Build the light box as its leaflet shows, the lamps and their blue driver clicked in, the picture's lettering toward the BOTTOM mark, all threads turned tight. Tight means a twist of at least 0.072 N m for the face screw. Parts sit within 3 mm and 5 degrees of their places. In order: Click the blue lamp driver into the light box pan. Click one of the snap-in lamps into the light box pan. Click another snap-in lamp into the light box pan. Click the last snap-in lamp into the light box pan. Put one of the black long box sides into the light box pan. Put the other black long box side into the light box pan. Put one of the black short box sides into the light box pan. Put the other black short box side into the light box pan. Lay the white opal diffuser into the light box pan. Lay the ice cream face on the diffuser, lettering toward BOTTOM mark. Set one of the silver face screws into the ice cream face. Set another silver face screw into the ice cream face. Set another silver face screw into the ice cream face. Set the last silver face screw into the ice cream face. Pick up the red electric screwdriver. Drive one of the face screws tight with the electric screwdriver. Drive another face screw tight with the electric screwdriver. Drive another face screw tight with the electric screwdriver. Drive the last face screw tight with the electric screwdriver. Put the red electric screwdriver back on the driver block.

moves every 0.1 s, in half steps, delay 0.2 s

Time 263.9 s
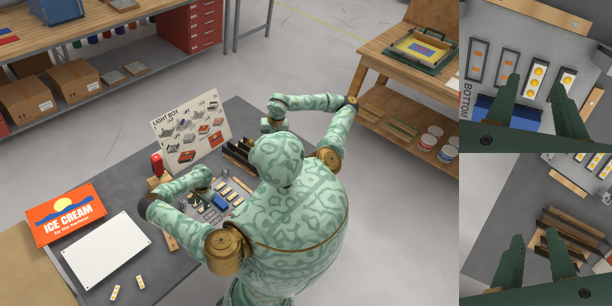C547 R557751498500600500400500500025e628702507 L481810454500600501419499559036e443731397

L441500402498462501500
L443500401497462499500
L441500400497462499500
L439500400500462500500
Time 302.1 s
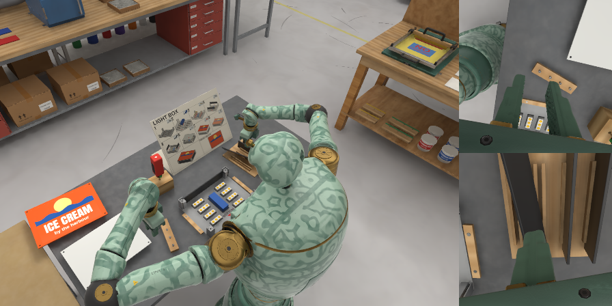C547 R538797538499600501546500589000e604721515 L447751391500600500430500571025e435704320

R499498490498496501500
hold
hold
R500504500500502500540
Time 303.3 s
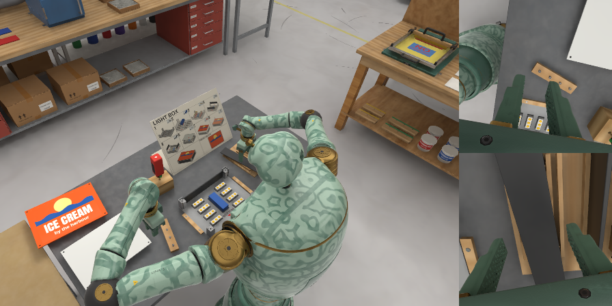C547 R536812535501600499556500583068e599729514 L446751391500600500430500571025e435704320

hold
R500502500
R500514500
R500528500
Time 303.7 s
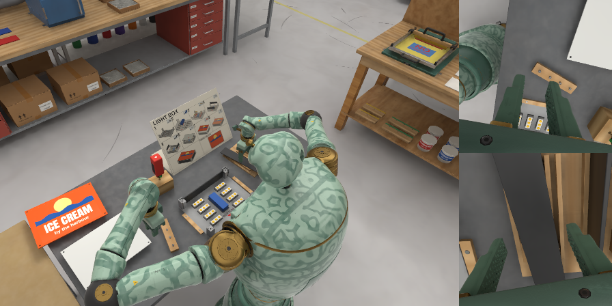C547 R536812535500600500556500583068e599729514 L447751391500600500430500571025e435704320

R500538500
R499536503503500501500
R500526500
R500514500
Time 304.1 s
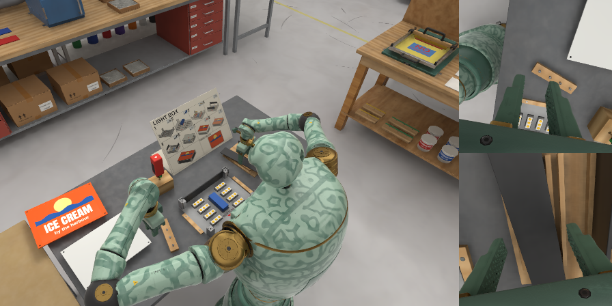C547 R536818535500600500556500583068e598732514 L447751391500600500430500571025e435704320

hold
hold
R502500499500500500460
R502500499500500500460
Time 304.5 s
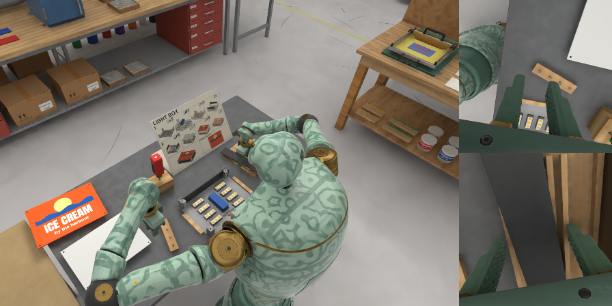C547 R536821535500600501556500583068e597734513 L447751391500600500430500571025e435704320

R500500500500500500460
R500500500500500500490
R500500500500500500490
R500500500500500500490
hold
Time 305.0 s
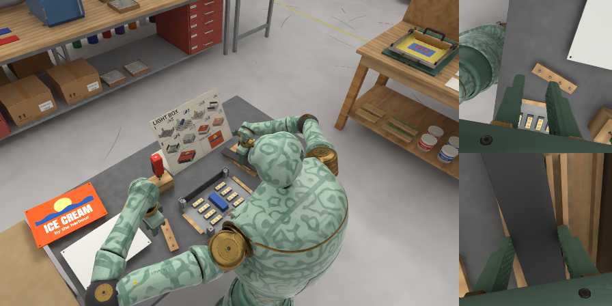C547 R536821535500600501556499583049e597734513 L447751391500600500430500571025e435704320

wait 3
R502456499
R501412497
R498390494
R494392489
R486398477497500499500
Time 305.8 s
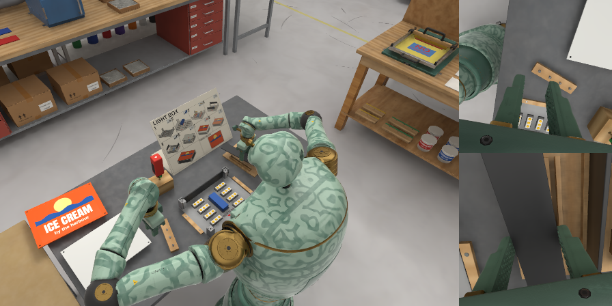C547 R536810535499600501556499583049e600730514 L447751391500600500430500571025e435704320

R477408463496500501500
R472430455489502510500
R468450450479504520500
R464466443472506524500
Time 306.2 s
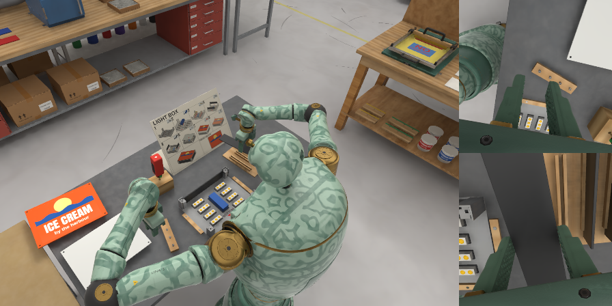C547 R532790529498600499556502583049e602721516 L446751391500600500430500571025e435704320

R460474438472506524500
R455480431472506524500
R451484424471506527500
R448488422471506527500
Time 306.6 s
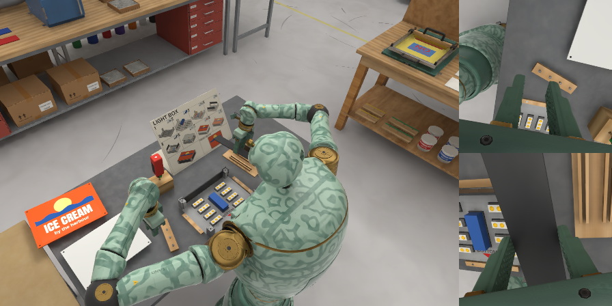C547 R524784517481597482557526578049e605721515 L447751391500600500430500571025e435704320

R448490422472506524500e497524497
R448490421472506524500e494526496
R448490421470504525500e494532494
R450488420470504525500
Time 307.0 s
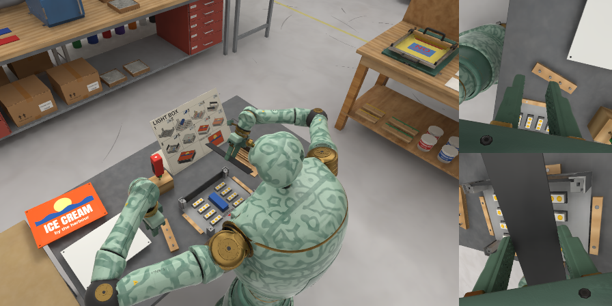C547 R511782499462585463553553566049e604728514 L447751391500600500430500571025e435704320

R450488422470506525500
R450488420470506523500
R450488422470504523500
R448488422470504525500
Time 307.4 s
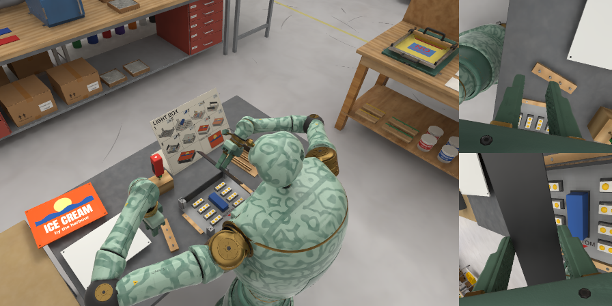C547 R502780485449570450545571553049e602734513 L447751391500600500430500571025e435704320

R450488422470504525500
R450486422470504523500
R455486429471502520500
R472490455482502515500
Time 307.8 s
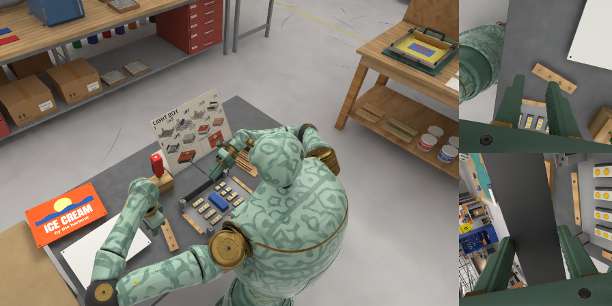C547 R491778469438549439533587536049e598744510 L447751391500600500430500571025e435704320

R490496482
hold
hold
L505502528503514497506
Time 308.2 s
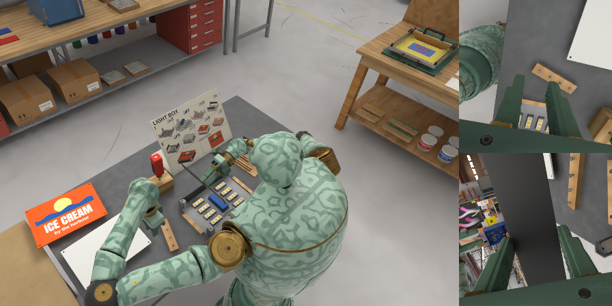C547 R486776461433536435526593526049e594752506 L446751391500600500430500571025e435704320

L510504556505530496500
L511506570507536496500
L510506568507536496500
L512506566509536495500
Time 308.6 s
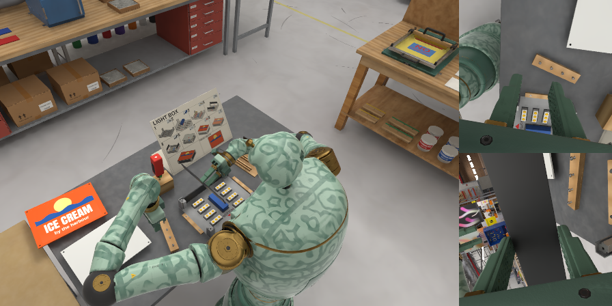C547 R486776461433537435526593526049e594752506 L448752398502600502440499580031e433703325

L512506566509536495500
L512504568509536497500
L511504570509536497500
L512504568511534496500
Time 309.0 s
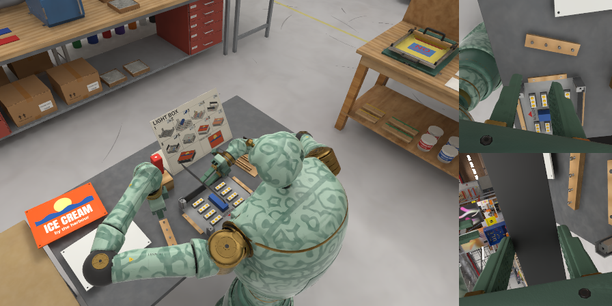C547 R486776461433537435526593526049e594752506 L450753412507600506463497593031e429704338

L512506568511534496500
L510506566512536498500
L510504568512536498500
L512504568513534500500
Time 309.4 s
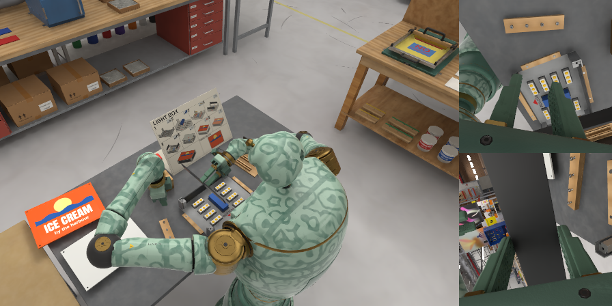C547 R486776461433537435526593526049e594752506 L453754429512599511490490599031e427707353

L512504568513534500500
L512506568513536500500
L510506568513536500500
L510506568515534499500
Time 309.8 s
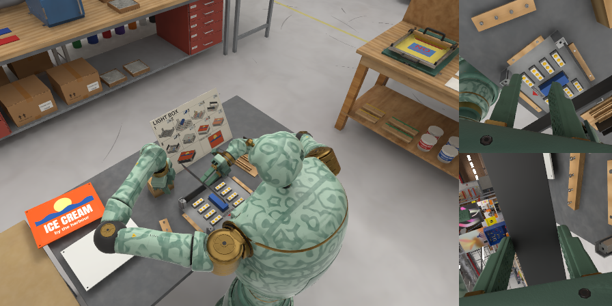C547 R486776461433537435526593526049e594752506 L455755441515598515512483598031e428710362

L512504568515534501500
L512504568515534501500
L512504568513534502500
L510504566513534502500
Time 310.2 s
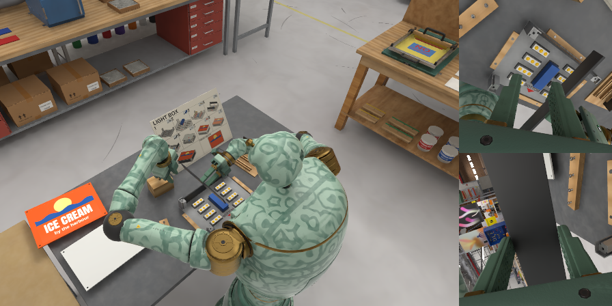C547 R486776461433537435526593526049e594752506 L457756456520596519537475589031e430715374

L510504568516534503500
L510506568518534502500
L510504562516530503500
L507502538510518503500
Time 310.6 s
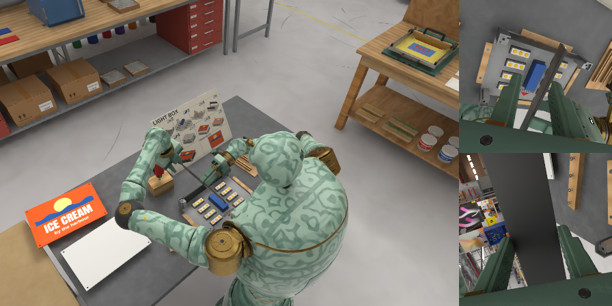C547 R486776461433537435526593526049e594752506 L459757470524594523558467575031e434719386

hold
hold
L499498498502500499500
hold
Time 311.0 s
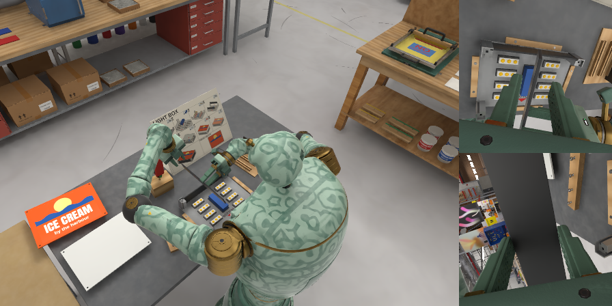C547 R486776461433536435526593526049e594752506 L461758477526593525566464566031e438722393

hold
L531512479
L560526460501500502500
L572536452
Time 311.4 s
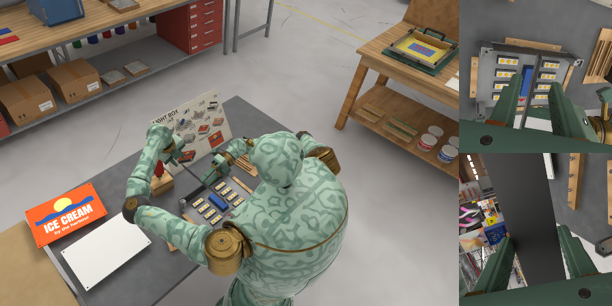C547 R486776461433536435526593526049e594752506 L461758477526593526566463566031e438722392

L568538458501498502500e493518479
L549534475e497512491
L527528491e503514501
L513528502
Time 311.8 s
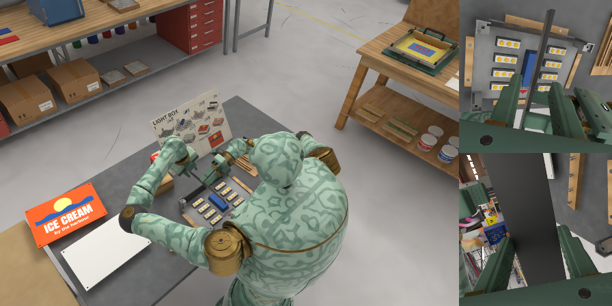C547 R486776461433536435526593526049e594752506 L475766468524593527566464566031e436726387

L510528505
L508528506
L508524506
L506516504
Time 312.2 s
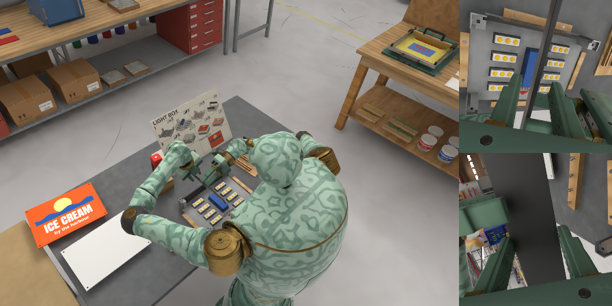C547 R486776461433536435526593526049e594752506 L478772468525593526566464566031e437729387

hold
L500498500500500500500
L499498498500500500469
hold
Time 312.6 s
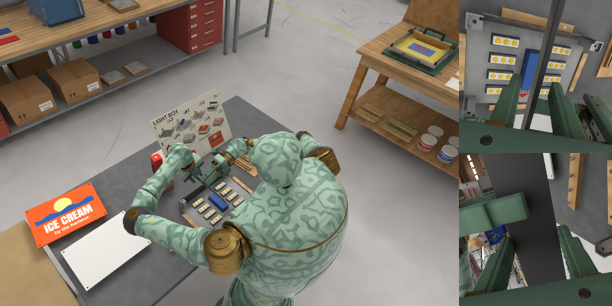C547 R486776461433536435526593526049e594752506 L479775469525593526566464566031e438732388

hold
hold
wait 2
R502500499500500500519
hold
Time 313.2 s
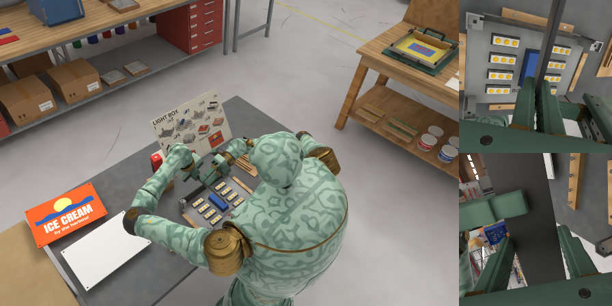C547 R486776461433536435526593525049e594752506 L478775469525593526566464566005e438732388

hold
hold
R515490514
R541474541
R552470548504500494500
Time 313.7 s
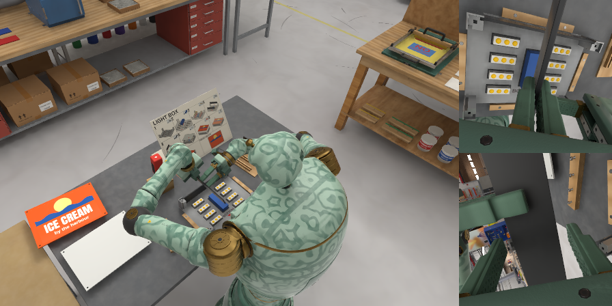C547 R486777461433536435526593525068e594753506 L478775469524593526566464566005e438732388

R539480533514498487500
R521490518522498478500
R510496511525500475500
R510496511525500475500
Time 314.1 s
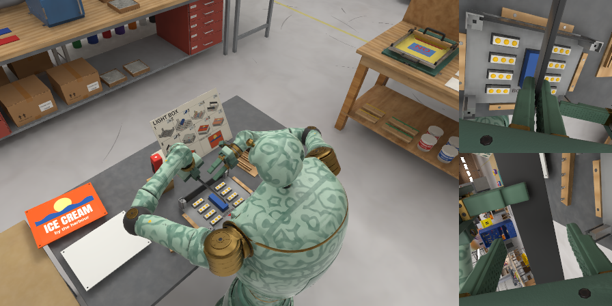C547 R495772469435542437530591530068e602746509 L479775469524593526566464566005e438732388

R514496510525500475500
R514496510527500474500
R512494511526500472500
R513494513526500472500
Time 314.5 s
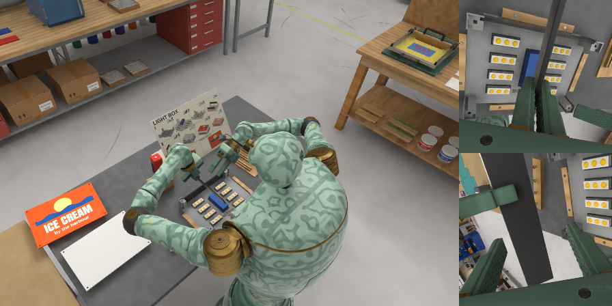C547 R497771472445564446546577545068e599736513 L478775469524593526566464566005e438732388

R513494513527498474500
R515494512527498474500
R514492510527500474500
R512490511527500474500e454448503
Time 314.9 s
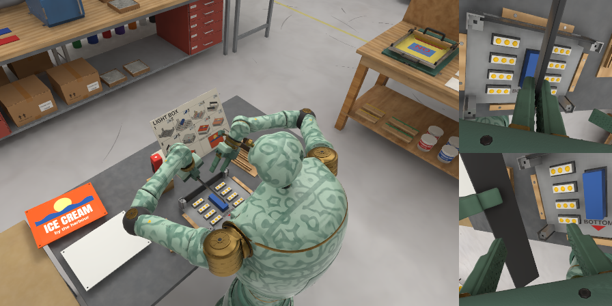C547 R500770474459582460559557558068e592727515 L478775469524593526566464566005e438732388

R513490513526500472500
R515490514526500472500
R515490512525500475500
R515488512525500475500
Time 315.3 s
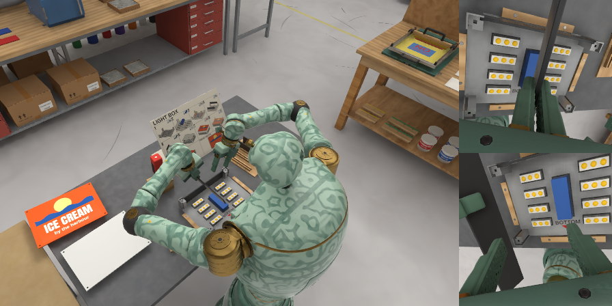C547 R502768477477595477568532566068e582717516 L478775469524593526566464566005e438732388

R515488512527500474500
R511490509520500478500
R506494504511500488500
hold
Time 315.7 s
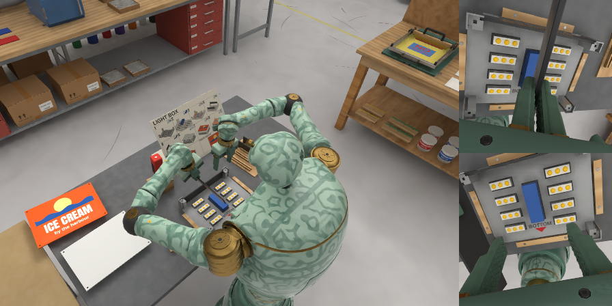C547 R505766480495600496571507570068e573707514 L478775469524593526566464566005e438732388

R502500499
hold
R504478501
R514440504
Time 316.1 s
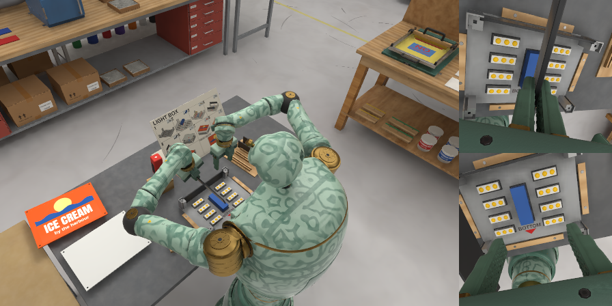C547 R506766481501600500572500570068e570705513 L478775469525593526566464566005e438732388

R535422511
R560434520
R579458528
R591480532
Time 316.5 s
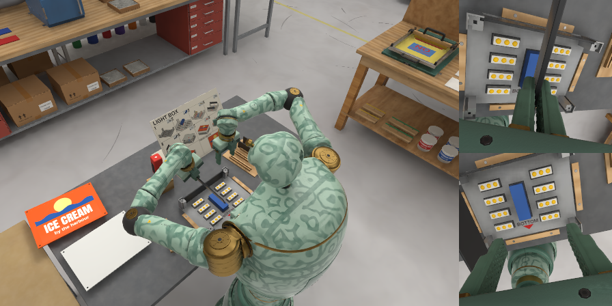C547 R511754482500600500572500570068e578698514 L478775469525593526566464566005e438732388

R594494536
R596500535
R596500533
R596500535
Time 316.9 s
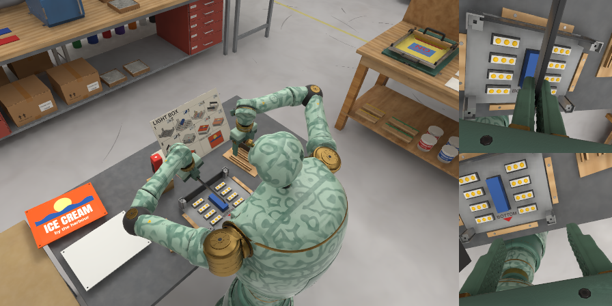C547 R527750489500600500572500570068e595697515 L478775469525593526566464566005e438732388

R596500535
R596500535
R575500527500498500500
R538502512
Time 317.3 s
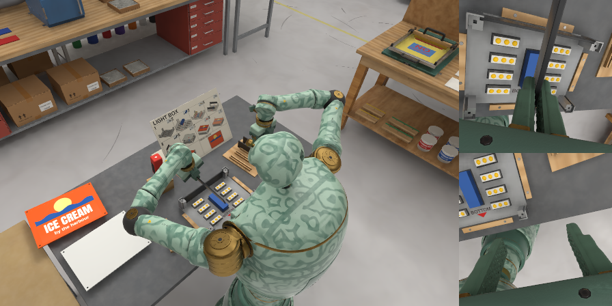C547 R547750496500600500572500570068e618701511 L478775469525593526566464566005e438732388

hold
hold
hold
L520504497500514506500
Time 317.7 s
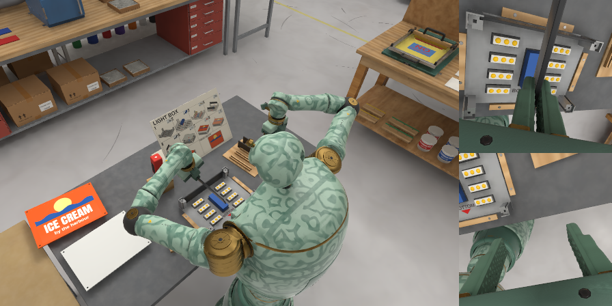C547 R557750499499600500571501570068e629704507 L478775469524593526566464566005e438732388

L536510494502530512500
R502498499 L542514492503536514500
L544514492503536514500
L544514492501536515500
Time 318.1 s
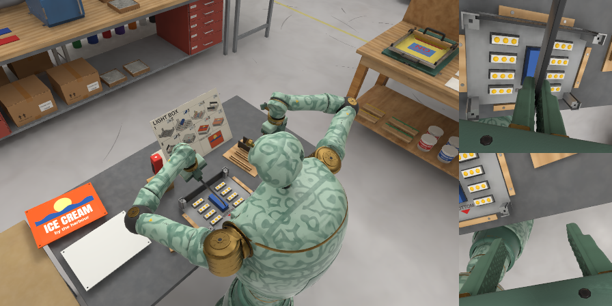C547 R557750499500600500571500570068e628704507 L482776469523594524574467559005e439732390

L544512492500536513500
L544512492500536513500
L543514490500536513500
L542514492500536513500
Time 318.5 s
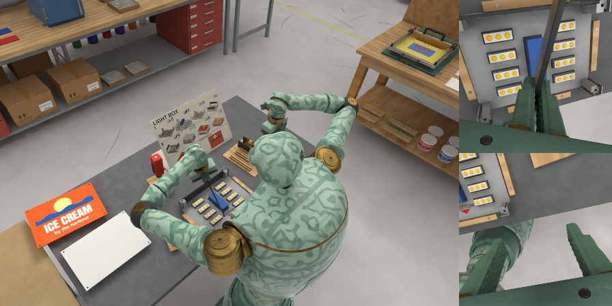C547 R557750499500600500571500570068e628704507 L491779467519596520590475537005e442733395

L542512492499536511500
L542512492499536511500
L541514490499536511500
L544514492499536509500
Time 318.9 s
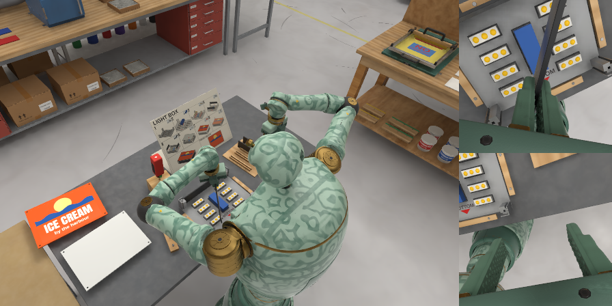C547 R557750499500600500571500570068e628704507 L500782465514598515598484511005e447734401

L544512492497538510500
L542512492497538510500
L542512492497536510500
L541514490496536508500
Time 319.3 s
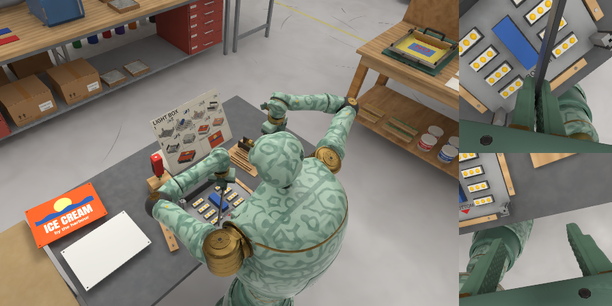C547 R557750499500600500571500570068e628704507 L509786464510599511598491484005e452735407

L544512492496538508500
L544512492496538508500
L542512492496536508500
L542512492496536508500
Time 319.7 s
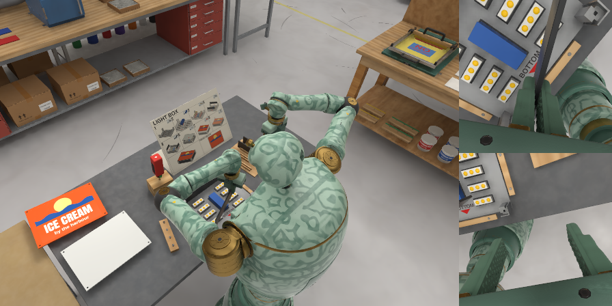C547 R557750499500600500571500570068e628704507 L518789462506600506590497457005e459736412

L539516491496534506500
L532528494495528504500
L521538495497518503500
L509528497499508503500
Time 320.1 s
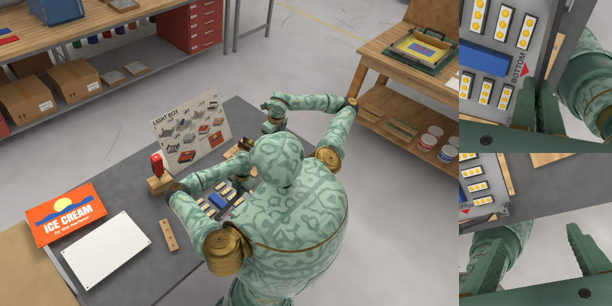C547 R557750499500600500571500570068e628704507 L526792461502600502576500435005e467737417

L504510499
hold
hold
L495506497
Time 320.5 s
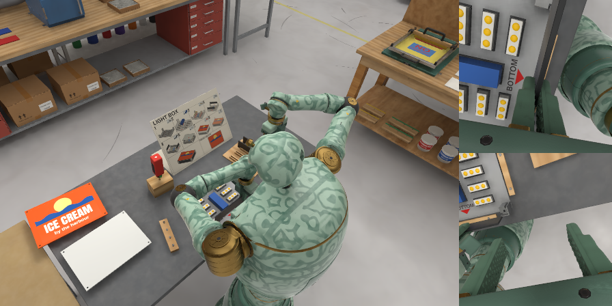C547 R557750499500600500571500570068e628704507 L529798460500600500570500429005e471741418

L492512494500502500500
L490514495
L492514494e496518489
L495516497
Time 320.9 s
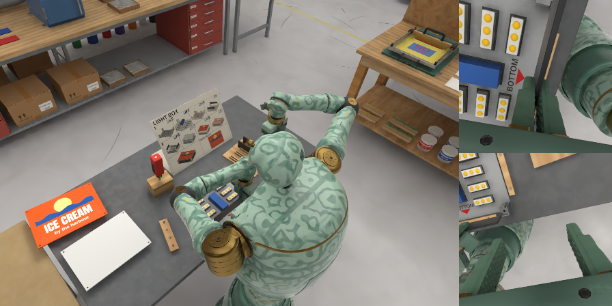C547 R557750499500600500571500570068e628704507 L528800460500600500570500428005e470742417

L497516499
L503512497498500501500
L504508494499500503500
L505508496497500505500
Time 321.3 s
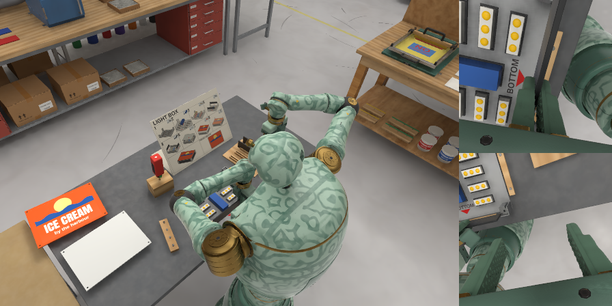C547 R557750499500600500571500570068e628704507 L527803459500600500570500428005e470745415

L502510499496500506500
L503506503
L506502504498500501500
L505500503
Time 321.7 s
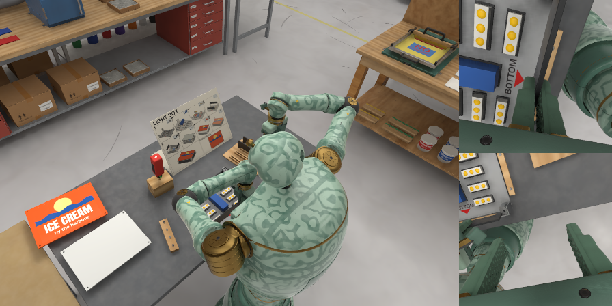C547 R557750499500600500571500570068e628704507 L528805459497600497570500428005e472746417

L505498503
L505500503503500497500
L503502501506500494500
L500502500506500494500
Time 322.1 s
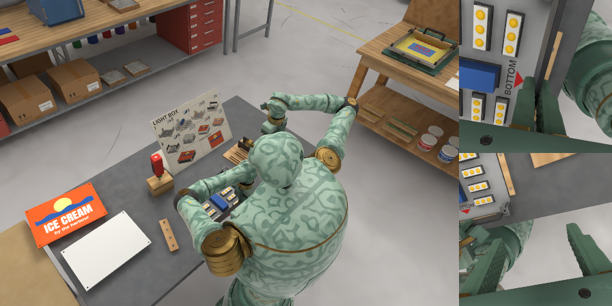C547 R557750499500600500571500570068e628704507 L528805459497600497570500429005e473745417

L497502499
hold
hold
hold
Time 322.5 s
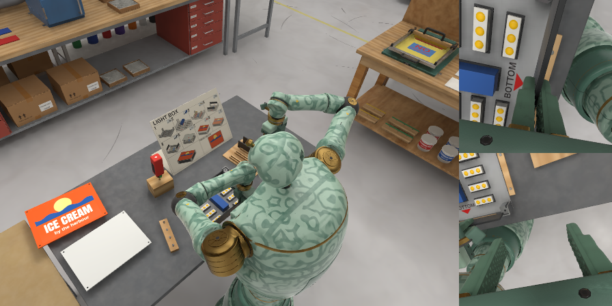C547 R557750499500600500571500570068e628704507 L528806459500600500570500429005e471747415

hold
L499518498
L499536498
L502544499
L502542499
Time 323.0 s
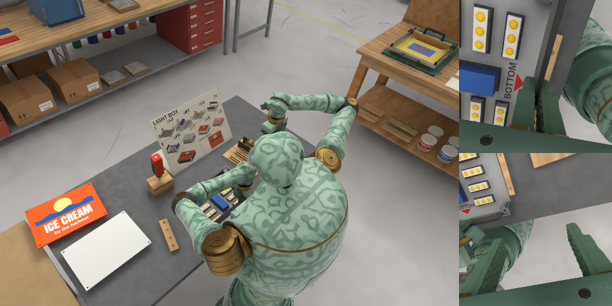C547 R557750499500600500571500570068e628704507 L528807459500600500570500429005e471748415

L499532498
L500520500
L499518498
hold
